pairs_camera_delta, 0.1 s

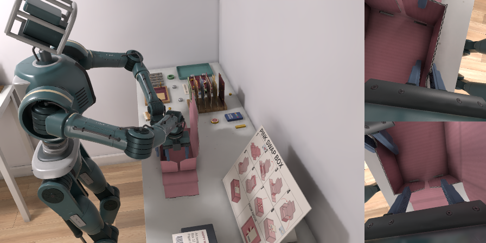R -20 149 1466, 6 77 63, 99 -13 5, 69. L -96 146 1572, 10 97 21, -99 11 -7, 20. Base. Camera 1027, -6 -83 -56

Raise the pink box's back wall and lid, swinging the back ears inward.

R: position x=-1 y=+8 z=+4 rotation rx=-0.2 ry=-0.4 rz=+0.4 grip=+1 | L: position x=+0 y=-6 z=-4 | base forward=+0 left=+0 turn_left=+0.0
